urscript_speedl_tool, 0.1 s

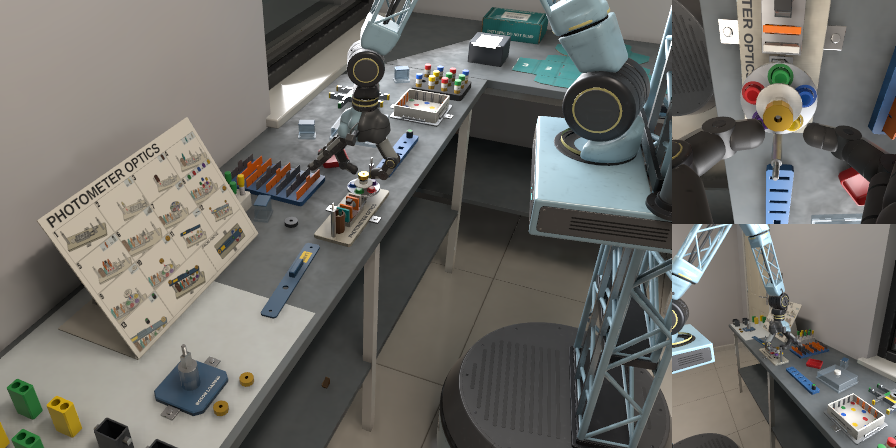R 57 819 1371, 0 100 0, -91 0 42, 33, tips 0 -29 157, 30 122 159, 0 27 160, -30 125 157. Base. Camera 888, -1 58 82, 100 1 0

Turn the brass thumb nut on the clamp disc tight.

speedl(in_tool([0.086, -0.016, -0.001, 0.00, 0.00, 0.00]), a=5)
rq_move(218)
set_thumb([0.000, 0.000, 0.000])
set_index([0.000, 0.000, 0.000])
set_middle([0.000, 0.000, 0.000])
set_ring([0.000, 0.000, 0.000])
set_base([-0.001, 0.000, -0.01])
